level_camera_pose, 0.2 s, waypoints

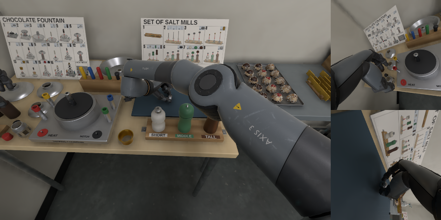R 21 505 530, 68 73 -4, 23 -16 96, 11, tips 17 25 124, 25 61 125, 6 45 64, -14 42 57. L -444 290 315, -1 100 0, 46 0 -89, 56, tips 17 -10 124, 27 -83 125, 6 -83 124, -13 -40 66. Base. Head 0 49. Camera 1396, 0 75 66, 100 0 0
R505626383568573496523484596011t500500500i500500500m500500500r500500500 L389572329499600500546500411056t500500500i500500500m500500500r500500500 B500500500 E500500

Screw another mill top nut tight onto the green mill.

R505626383568573496523484596010t501499500i500501500 Li500501500m500499500r500500499
